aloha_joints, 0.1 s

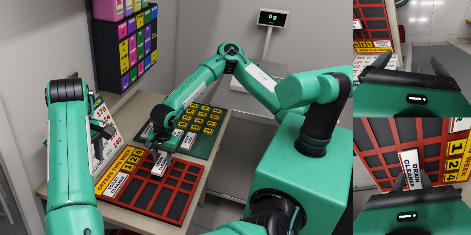R joints 112 16 -113 104 -72 70 -22, 515 -1 965, 0 -1 -100, 98 21 -1, 43. L joints 128 59 -99 99 -67 109 -137, 520 360 1210, 0 0 -100, 0 100 0, 110. Torso joints 595. Camera 65 701 1730, 41 -72 -56, -85 -52 5
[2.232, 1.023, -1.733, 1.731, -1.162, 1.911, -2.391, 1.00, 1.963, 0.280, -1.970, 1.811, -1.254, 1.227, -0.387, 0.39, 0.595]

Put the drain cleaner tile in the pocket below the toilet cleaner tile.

[2.232, 1.023, -1.733, 1.731, -1.161, 1.911, -2.391, 1.00, 1.929, 0.162, -1.940, 1.688, -1.239, 1.239, -0.373, 0.30, 0.595]
